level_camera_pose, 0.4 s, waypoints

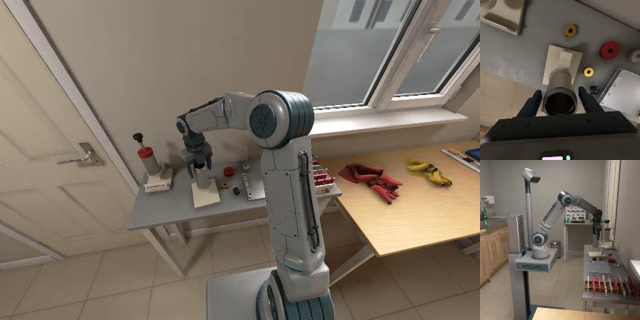R -166 508 501, 0 100 -1, 81 0 59, 73. Base. Camera 685, 0 67 75, 100 0 0
R458627375500600499581500559073 B500500500

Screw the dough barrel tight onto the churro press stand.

R458627375500600500501500600073
